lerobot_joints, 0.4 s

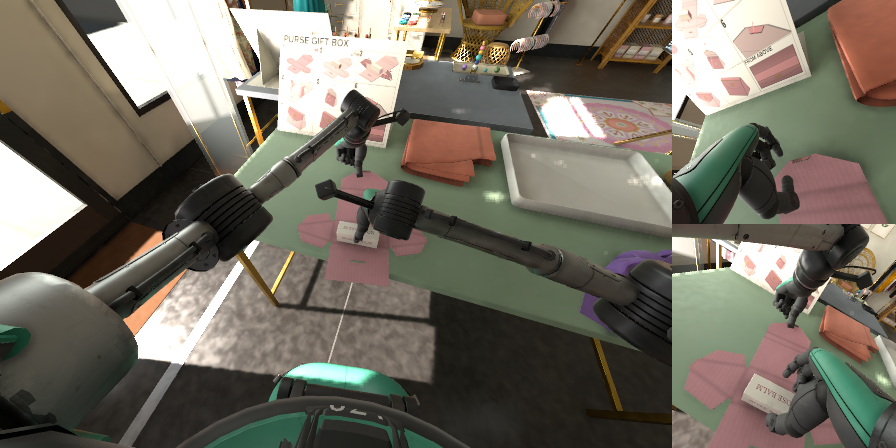R joints 62 33 -73 122 24 -87 89, 455 3 859, 4 22 -98, 99 -12 1, 37, tips 15 11 125, 15 82 126, 7 44 74, -10 40 66, -21 39 60. L joints 70 -1 -47 47 21 -81 50, 666 27 834, -20 -6 -98, -94 -27 20, 18, tips 17 -24 106, 17 -69 108, 6 -44 75, -10 -40 66, -21 -39 59. Torso joints 227. Base. Camera 142 11 1269, 60 9 -80, 13 -99 -2
{"right_j1.pos": 61.7, "right_j2.pos": 33.4, "right_j3.pos": -73.1, "right_j4.pos": 121.5, "right_j5.pos": 24.4, "right_j6.pos": -87.0, "right_j7.pos": 88.9, "right_grip.pos": 39, "right_thumb_x.pos": 14.7, "right_thumb_y.pos": 10.5, "right_thumb_z.pos": 124.6, "right_index_x.pos": 14.8, "right_index_y.pos": 82.1, "right_index_z.pos": 125.6, "right_middle_x.pos": 6.5, "right_middle_y.pos": 43.6, "right_middle_z.pos": 74.0, "right_ring_x.pos": -9.7, "right_ring_y.pos": 40.4, "right_ring_z.pos": 66.3, "right_little_x.pos": -21.5, "right_little_y.pos": 39.1, "right_little_z.pos": 60.0, "left_j1.pos": 70.5, "left_j2.pos": -1.4, "left_j3.pos": -46.9, "left_j4.pos": 47.2, "left_j5.pos": 20.9, "left_j6.pos": -81.1, "left_j7.pos": 49.9, "left_grip.pos": 18, "left_thumb_x.pos": 17.2, "left_thumb_y.pos": -24.0, "left_thumb_z.pos": 106.3, "left_index_x.pos": 17.2, "left_index_y.pos": -69.4, "left_index_z.pos": 108.1, "left_middle_x.pos": 6.5, "left_middle_y.pos": -43.8, "left_middle_z.pos": 74.8, "left_ring_x.pos": -9.5, "left_ring_y.pos": -40.2, "left_ring_z.pos": 65.9, "left_little_x.pos": -21.5, "left_little_y.pos": -38.7, "left_little_z.pos": 59.4, "t1.pos": 226.9, "forward.pos": 0.0, "left.pos": 0.0, "turn_left.pos": 0.0}

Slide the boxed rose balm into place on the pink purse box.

{"right_j1.pos": 59.4, "right_j2.pos": 33.5, "right_j3.pos": -74.6, "right_j4.pos": 119.7, "right_j5.pos": 22.0, "right_j6.pos": -84.4, "right_j7.pos": 89.3, "right_grip.pos": 34, "right_thumb_x.pos": 14.8, "right_thumb_y.pos": 13.0, "right_thumb_z.pos": 123.6, "right_index_x.pos": 14.8, "right_index_y.pos": 78.9, "right_index_z.pos": 125.6, "right_middle_x.pos": 6.6, "right_middle_y.pos": 43.6, "right_middle_z.pos": 74.1, "right_ring_x.pos": -9.3, "right_ring_y.pos": 40.4, "right_ring_z.pos": 66.0, "right_little_x.pos": -20.9, "right_little_y.pos": 39.9, "right_little_z.pos": 59.7, "left_j1.pos": 70.4, "left_j2.pos": -1.4, "left_j3.pos": -46.9, "left_j4.pos": 47.3, "left_j5.pos": 20.9, "left_j6.pos": -81.1, "left_j7.pos": 49.9, "left_grip.pos": 18, "left_thumb_x.pos": 17.2, "left_thumb_y.pos": -24.5, "left_thumb_z.pos": 106.6, "left_index_x.pos": 17.2, "left_index_y.pos": -69.4, "left_index_z.pos": 108.1, "left_middle_x.pos": 6.5, "left_middle_y.pos": -43.9, "left_middle_z.pos": 74.8, "left_ring_x.pos": -9.6, "left_ring_y.pos": -40.2, "left_ring_z.pos": 65.9, "left_little_x.pos": -20.5, "left_little_y.pos": -38.8, "left_little_z.pos": 59.3, "t1.pos": 226.9, "forward.pos": 0.0, "left.pos": -0.1, "turn_left.pos": 0.0}
